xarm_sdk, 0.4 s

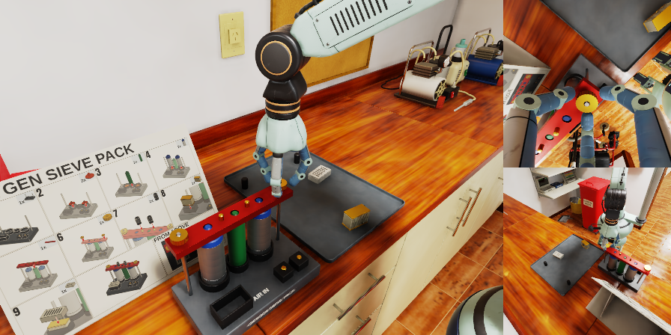R 438 162 197, 0 -1 -100, -100 -7 0, 38, tips 0 -27 146, 24 14 146, -23 14 146. Base. Camera 98 545 570, 62 -56 -55, -68 -73 -2
arm.set_servo_cartesian([437.9, 162.3, 197.2, -179.8, -0.4, -85.9])
arm.set_gripper_position(225)
arm.move_thumb(0.0, -26.6, 146.4)
arm.move_index(23.7, 13.7, 146.4)
arm.move_middle(-22.7, 13.5, 146.3)
base.move(0.0, 0.0, 0.0)

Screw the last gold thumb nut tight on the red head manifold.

arm.set_servo_cartesian([437.9, 162.6, 197.1, -179.8, -0.3, -80.4])
arm.set_gripper_position(189)
arm.move_thumb(0.0, -21.6, 146.4)
arm.move_index(19.6, 11.7, 146.4)
arm.move_middle(-18.7, 11.5, 146.3)
base.move(-0.2, -0.1, 0.0)
